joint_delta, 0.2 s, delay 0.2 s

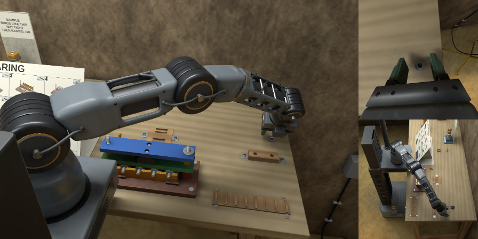R joints 57 78 41 34 49 103, 490 -527 887, 50 0 -87, 0 -100 0, 52. Torso joints 584. Base. Camera -349 -308 1522, 80 9 -60, 13 -99 3

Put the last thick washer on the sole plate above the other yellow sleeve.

R500522489508486492500 B500500500
